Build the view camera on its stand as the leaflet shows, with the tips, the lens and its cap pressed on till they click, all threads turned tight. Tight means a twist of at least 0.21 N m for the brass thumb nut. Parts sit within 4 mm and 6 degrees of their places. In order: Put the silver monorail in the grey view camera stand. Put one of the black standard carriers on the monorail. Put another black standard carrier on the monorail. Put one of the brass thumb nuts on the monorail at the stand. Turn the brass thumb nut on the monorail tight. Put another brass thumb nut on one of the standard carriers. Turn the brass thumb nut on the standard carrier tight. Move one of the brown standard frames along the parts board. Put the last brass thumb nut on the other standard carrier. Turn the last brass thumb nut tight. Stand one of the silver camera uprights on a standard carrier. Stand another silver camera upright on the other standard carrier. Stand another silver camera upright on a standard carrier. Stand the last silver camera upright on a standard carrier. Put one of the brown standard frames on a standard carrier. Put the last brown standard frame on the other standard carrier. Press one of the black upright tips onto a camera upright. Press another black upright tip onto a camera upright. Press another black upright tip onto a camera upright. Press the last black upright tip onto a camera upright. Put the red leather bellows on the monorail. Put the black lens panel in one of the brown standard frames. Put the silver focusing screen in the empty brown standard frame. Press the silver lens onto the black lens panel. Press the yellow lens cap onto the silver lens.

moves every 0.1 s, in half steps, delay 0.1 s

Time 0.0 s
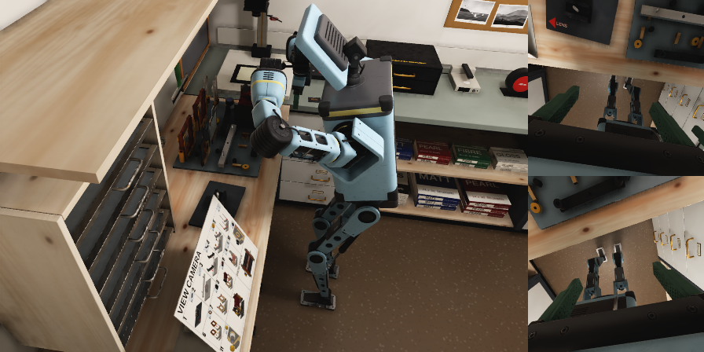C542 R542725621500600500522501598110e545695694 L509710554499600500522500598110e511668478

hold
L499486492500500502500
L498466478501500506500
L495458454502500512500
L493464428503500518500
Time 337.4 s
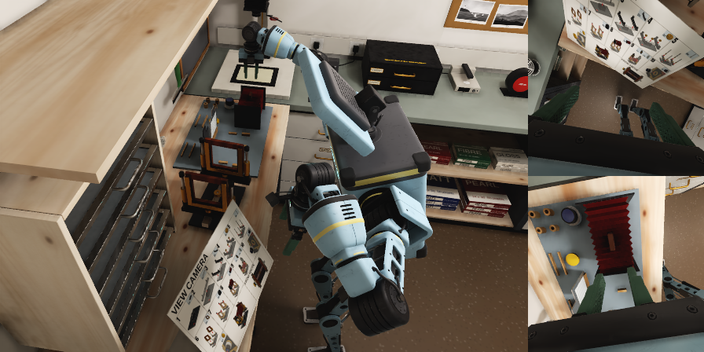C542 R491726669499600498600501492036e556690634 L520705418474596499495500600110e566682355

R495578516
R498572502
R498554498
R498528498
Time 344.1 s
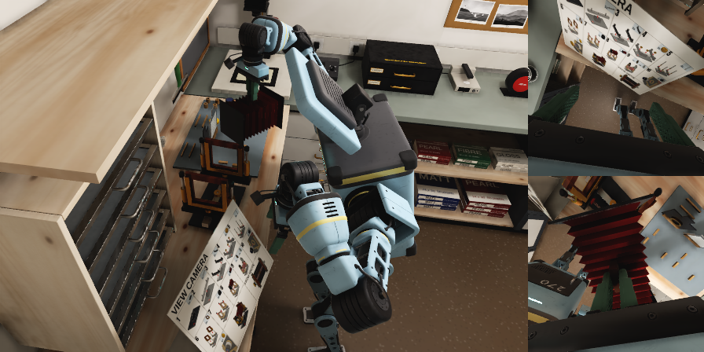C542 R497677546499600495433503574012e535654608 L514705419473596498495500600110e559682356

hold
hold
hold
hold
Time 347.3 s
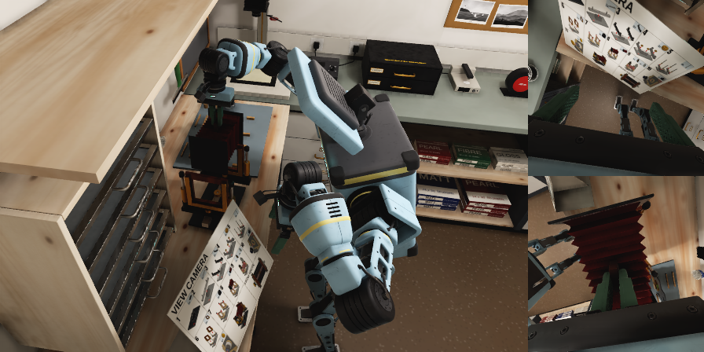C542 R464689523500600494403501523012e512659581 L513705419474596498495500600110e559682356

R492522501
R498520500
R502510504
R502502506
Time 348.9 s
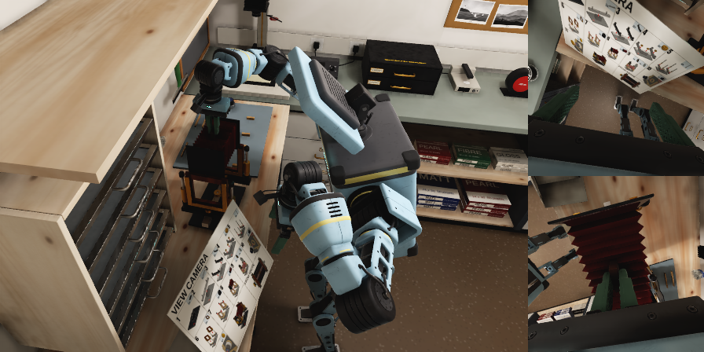C542 R463697522500600499403501523012e510662580 L513705419474596498495500600110e559682356

R500514500
R500530500
R500542500e497510510
R500550500
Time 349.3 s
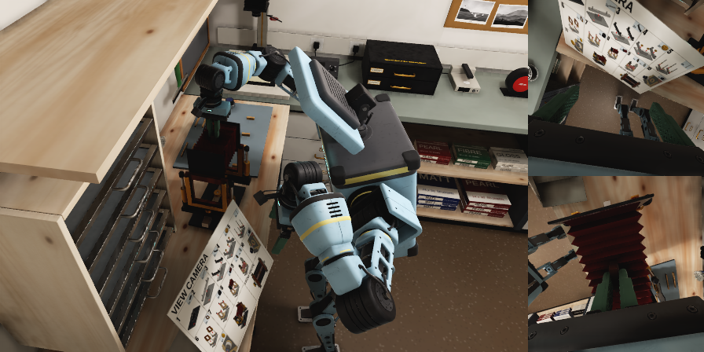C542 R463703522501600499403501523012e509664581 L513705419474596498495500600110e559682356

R500556500
R500562500
R500562500
R500560500
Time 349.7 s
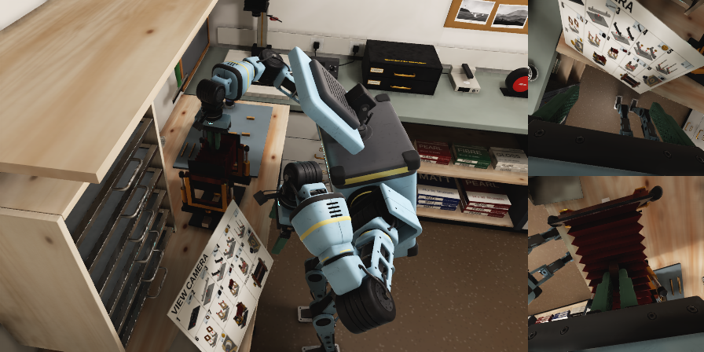C542 R463716522500600500403500523012e507670584 L513705419474596498495500600110e559682356

R500552500e492518503
R500546500e496512504
R500534500
R500524500
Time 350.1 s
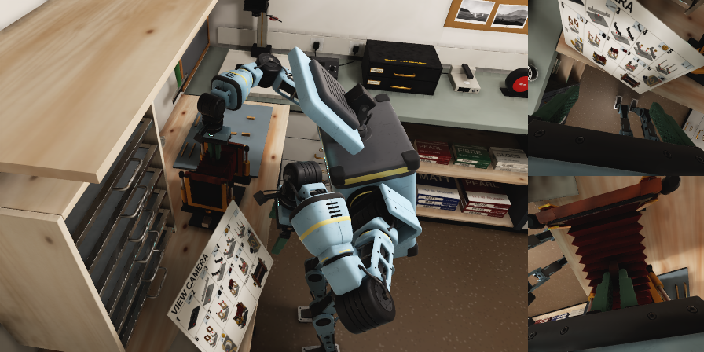C542 R463727522500600499403500523012e506673586 L513705419474596498495500600110e559682356

R500512500
hold
hold
R500504500500500500523
hold
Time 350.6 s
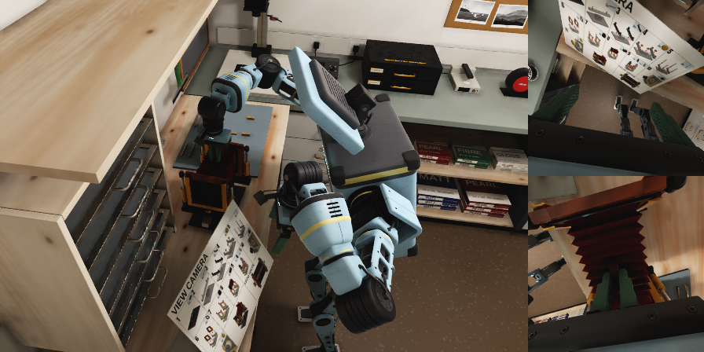C542 R463728522500600500403500523014e505674586 L513705419474596498495500600110e559682356

hold
hold
R500496500
R500482500
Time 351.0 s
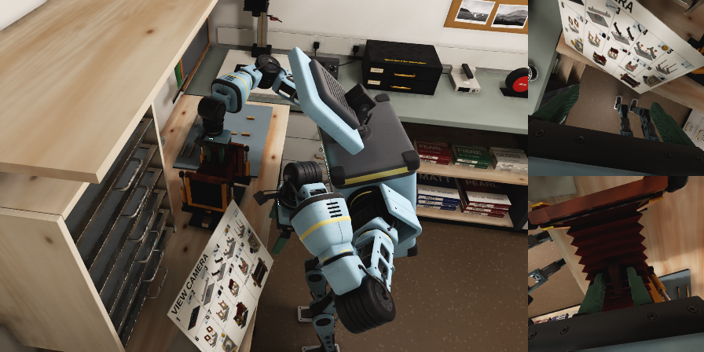C542 R463728522500600500403500523035e505674586 L513705419474596498495500600110e559682356

R500464502
R497450508500498500500
R494446520498498500500
R486458549494498502500e517492534
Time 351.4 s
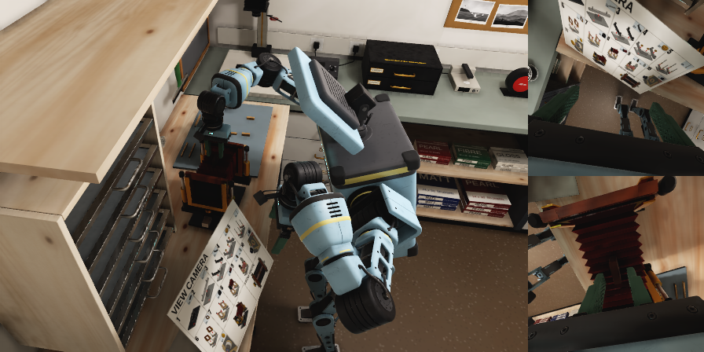C542 R462720523500600499403500522035e507671586 L513705419474596498495500600110e559682356

R478476578490496503500e525502558
R472492594490496503500e527516566
R472500596490496503500e527522564
R472508596492496503500e527522558
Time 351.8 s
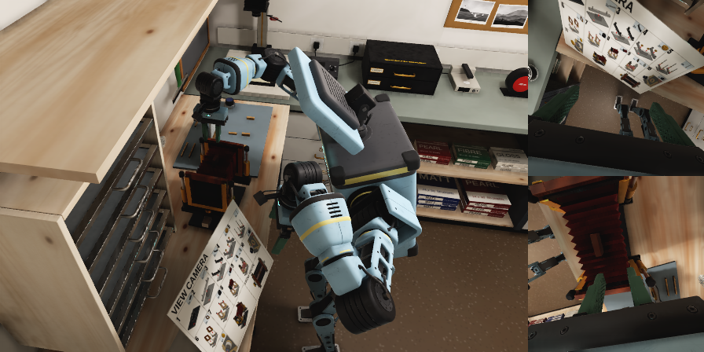C542 R458715540498600492402500520035e513674600 L513705419474596498495500600110e559682356

R472510594492496503500
R474516594492496501500
R472522596492496501500
R472524594492496503500
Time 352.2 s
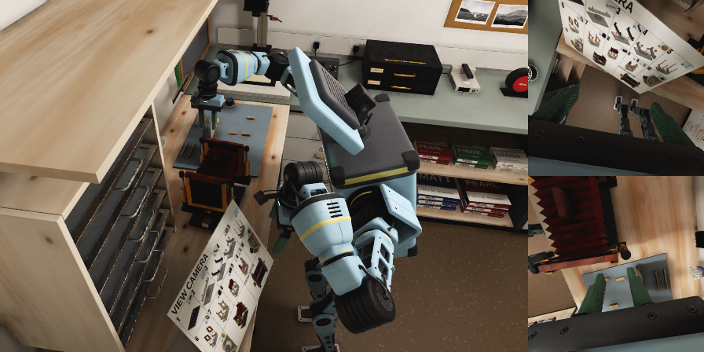C542 R452718558497599486402499517035e517678608 L513705419474596499495500600110e559682356

R475530590492498503500e520524532
R475538588492498503500e516520525
R475544582494496504500
R478552570494496504500
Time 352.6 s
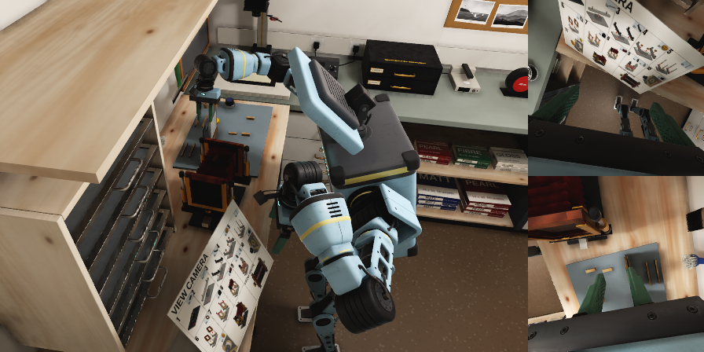C542 R447724579495598479401498515035e521684615 L513705419474596499495500600110e559682356

R483554557
R491552537498500502500
R494546520
R498528506
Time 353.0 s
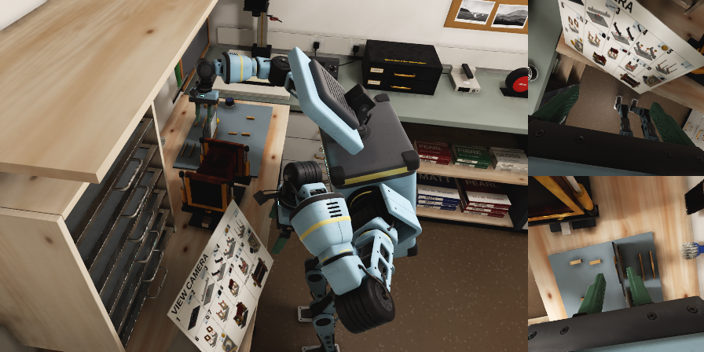C542 R443737592494597475401497513035e522692619 L513705419474596498495500600110e559682356

hold
hold
hold
R500516500500500500496
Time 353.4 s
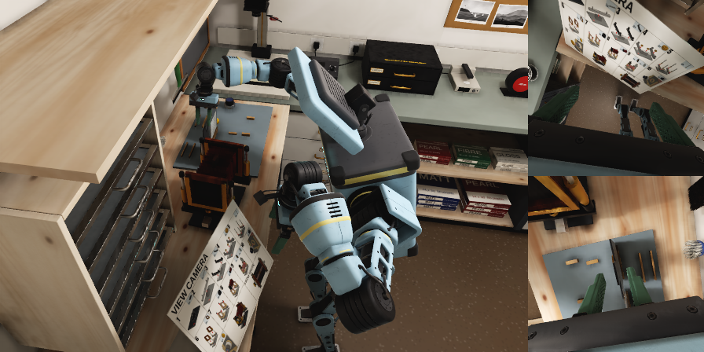C542 R443739592493597476401497514035e522692619 L513705419474596498495500600110e559682356

R500532500
R500538500
R500532500
R500528500
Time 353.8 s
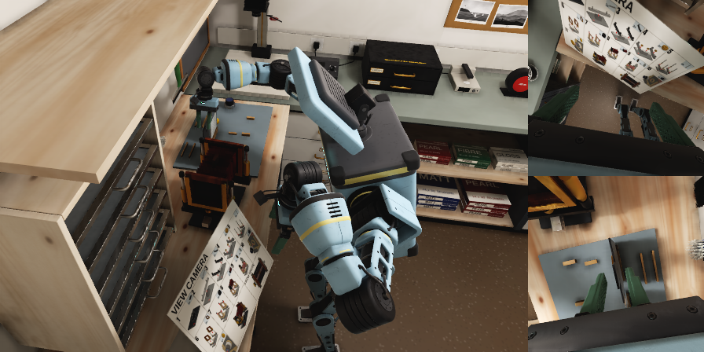C542 R443745592493597476401497514031e522695619 L513705419474596498495500600110e559682356

R500522500
R500512500
hold
hold
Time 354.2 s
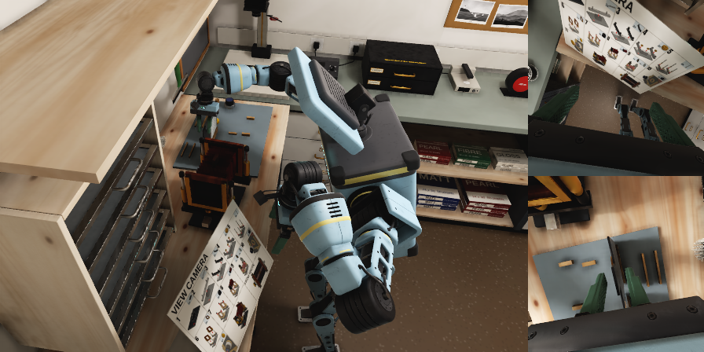C542 R443750592493597476401497514031e522697619 L513705419474596498495500600110e559682356

hold
R500500500500500500493
hold
R500500500500500500493
hold
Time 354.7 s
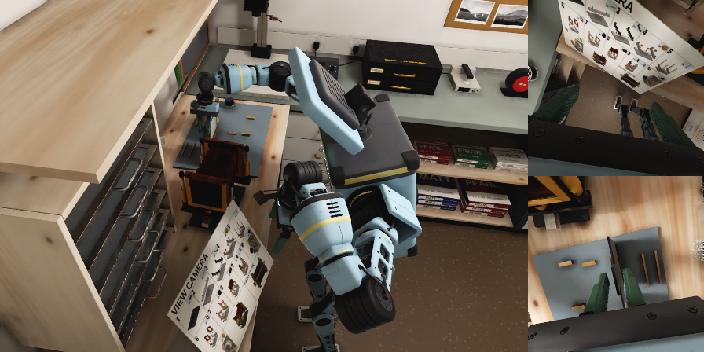C542 R443750592493597476401497514024e522697619 L513705419474596498495500600110e559682356

R500500500500500500494
hold
R500500500500500500497
hold
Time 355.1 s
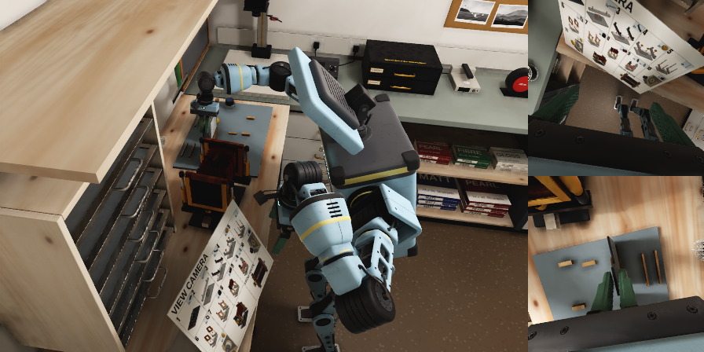C542 R443750592493597476401497514006e522697619 L513705419474596498495500600110e559682356

R500500500500500500497
hold
hold
hold
R500490500e500488498
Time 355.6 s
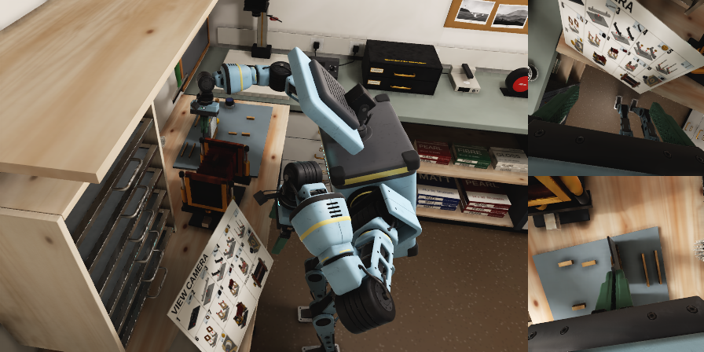C542 R443750592494597476401497514003e522697619 L513705419474596498495500600110e559682356

R500472500500500500504
R500448500
R500432500
R500414498500506500500
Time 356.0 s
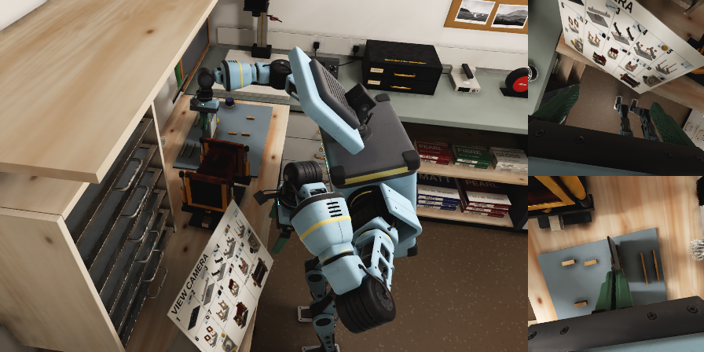C542 R443742593494597476401497514003e522692619 L513705419474596498495500600110e559682356

R504402494502512498500
R509392489502522496500e505452488
R514394481502534496500e507446489
R520396476504544496500e509446489
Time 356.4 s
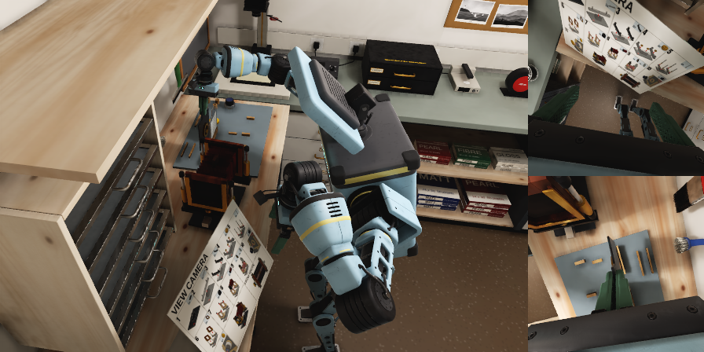C542 R444720591492597478404498526003e523683616 L513705419474596498495500600110e559682356

R527400468504550496500
R533406459504556496500
R540416451502558496500
R547420444502556498500
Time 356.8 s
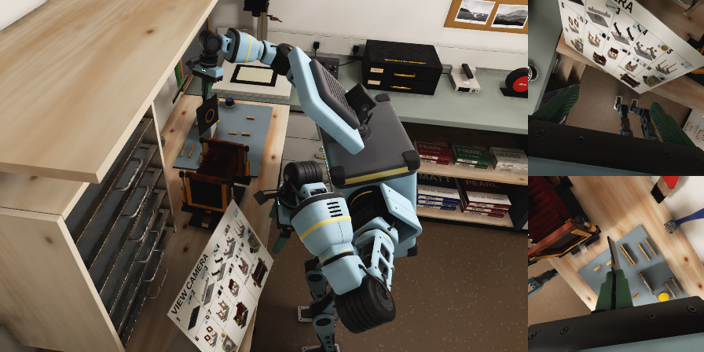C542 R451699583488598485421500561003e525672614 L513705419474596498495500600110e559682356

R553430438502556498500e519454487
R556440432500556500500e519452486
R560450427500554502500e519454484
R562458425500550502500
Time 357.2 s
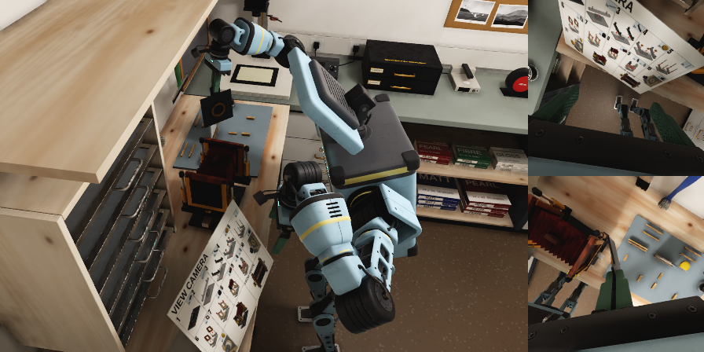C542 R463684569483598492453499588003e530662611 L513705419474596498495500600110e559682356

R564468423498548502500
R565468419498546502500
R567476417498544502500
R567484419498542504500e517454465
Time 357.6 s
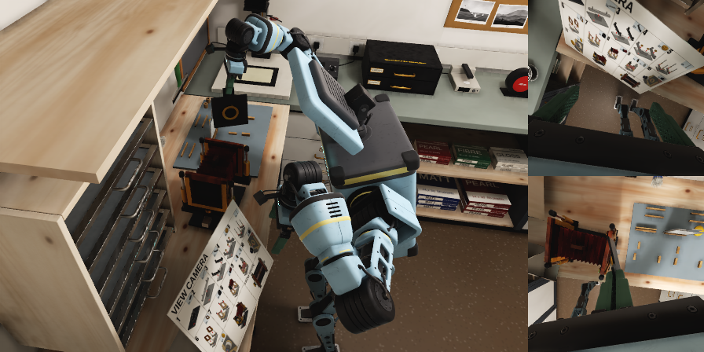C542 R477677551480598498487499599003e532654605 L513705419474596498495500600110e559682356

R567488419498540506500e511460463
R562492425498536504500e497472462
R551496436498530504500e495478465
R536498457498520502500e494486473
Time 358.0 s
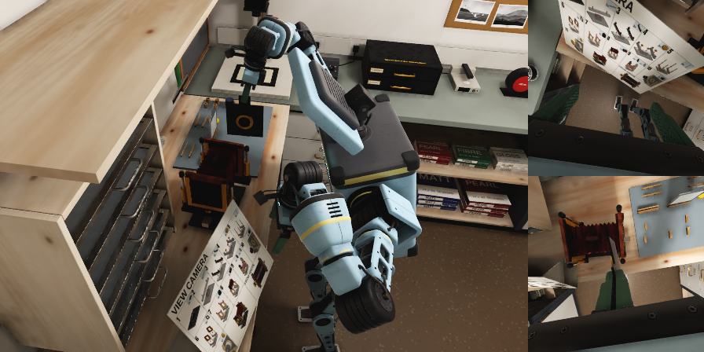C542 R491675534477597503515500599003e533646597 L513705419474596498495500600110e559682356

R516500481
R502500496500502500500
hold
R500500502
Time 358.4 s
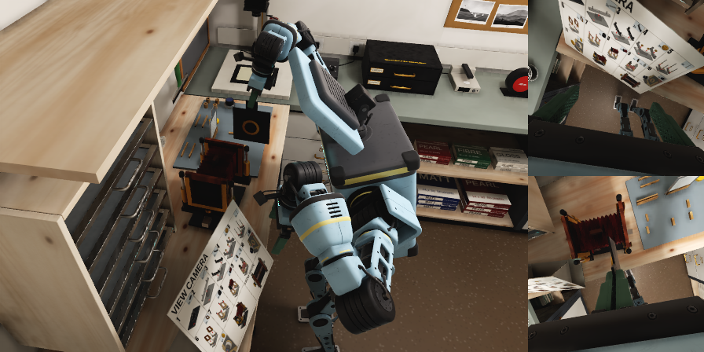C542 R494674530476597504521501598003e533646596 L513705419474596498495500600110e559682356

B500502500
B502509499
B504517498
B504522498
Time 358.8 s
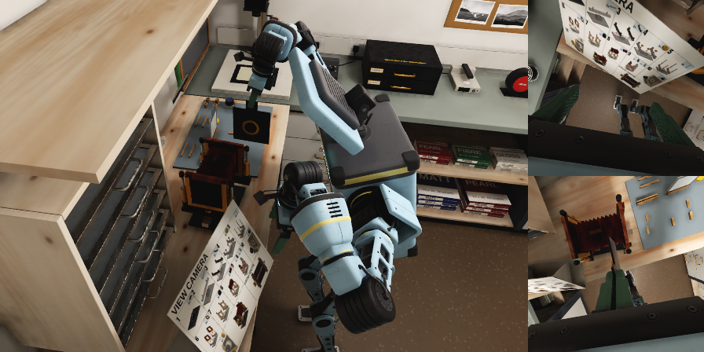C542 R494675529476597504522501598003e533646592 L513705418474596498495501600110e558682352

B504520498
B503514499
hold
R499500510498500500500
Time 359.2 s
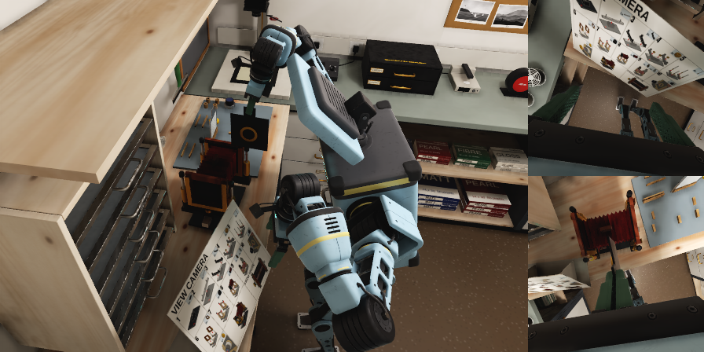C542 R493674519476597505522500598003e532646586 L511705408474596499496500600110e557682346

hold
hold
hold
hold
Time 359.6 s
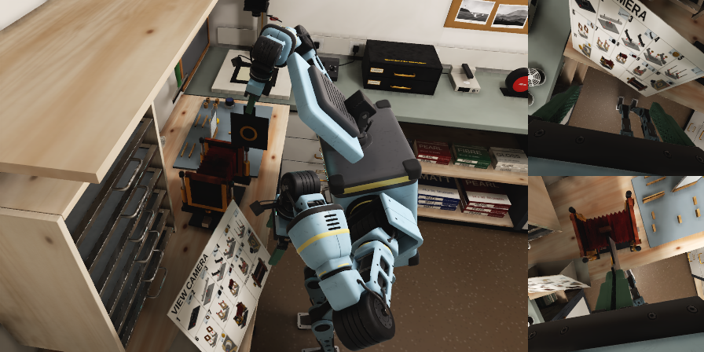C542 R493675521476597504522501598003e532646587 L511705410474596499496500600110e557682347

hold
hold
hold
hold
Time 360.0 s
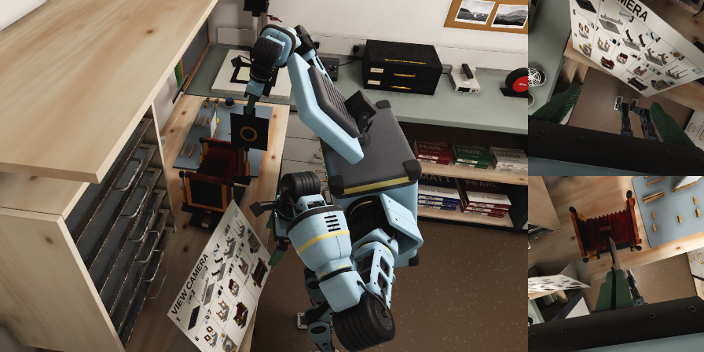C542 R493675521476597504522501598003e532646586 L511705410474596499496500600110e557682346

R475502482
R451506464
R432510449
R420510440
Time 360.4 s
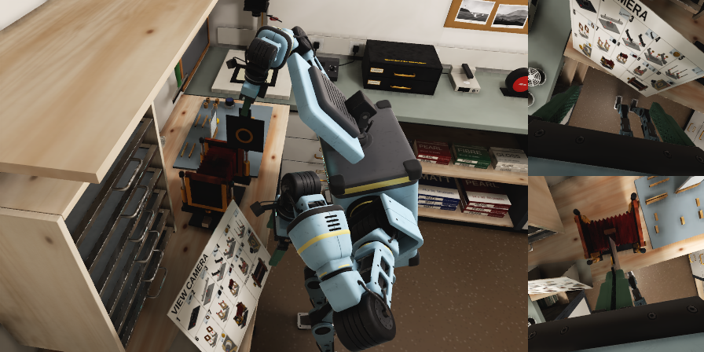C542 R486675516477597504522501597003e526646578 L511705410474596499496500600110e557682346

R417512436e458504421
R416514438e462508419
R420516442e464514421
R428520446e469518428
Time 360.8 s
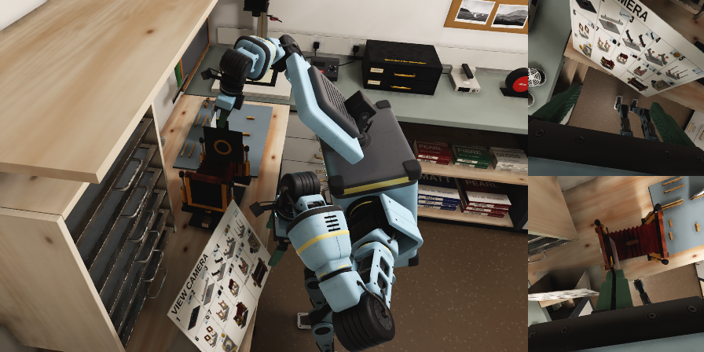C542 R468678502477597504522501597003e517648561 L511705410474596499496500600110e557682346

R445522460
R462524473
R481514487
hold
